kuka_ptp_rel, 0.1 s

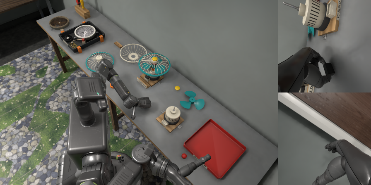R joints 13 132 27 131 -130 81 6, 397 -348 678, 99 3 12, 3 -100 2, 96, tips 15 -12 123, 21 106 124, 4 106 125, -13 107 122, -28 104 102. L joints 15 69 -56 135 -1 -83 54, 318 339 29, 5 50 -87, -99 11 0, 16, tips 15 -25 124, 15 -69 125, 6 -43 66, -10 -40 58, -21 -40 53. Torso joints 324. Base. Camera 155 -478 1298, 9 59 -80, 99 -13 1

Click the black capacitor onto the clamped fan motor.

L: PTP_REL {A1 1.34, A2 0.53, A3 0.74, A4 1.38, A5 2.16, A6 0.72, A7 -2.12}
L: GRIP(1.1)
